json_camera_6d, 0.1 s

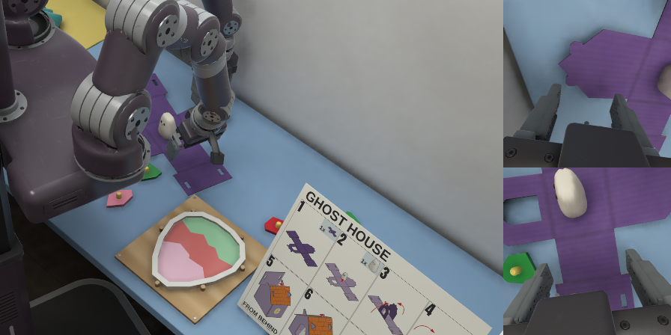R -137 -49 1891, -29 37 88, 84 -34 43, 94. L -102 -176 2009, -18 70 69, -82 27 -49, 64. Base. Camera 1419, 10 -67 -74
{"right": {"position": [-0.137, -0.049, 1.891], "rotation": [-0.462, -0.861, 0.211, 0.836, -0.344, 0.427], "gripper": 0.094}, "left": {"position": [-0.102, -0.176, 2.009], "rotation": [0.535, 0.663, -0.524, -0.824, 0.275, -0.495], "gripper": 0.064}, "base": [0.000, 0.000, 0.000]}

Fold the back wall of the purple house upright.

{"right": {"position": [-0.135, -0.044, 1.890], "rotation": [-0.461, -0.862, 0.210, 0.839, -0.346, 0.419], "gripper": 0.094}, "left": {"position": [-0.096, -0.173, 2.010], "rotation": [0.535, 0.660, -0.527, -0.826, 0.279, -0.489], "gripper": 0.064}, "base": [0.000, 0.000, 0.000]}
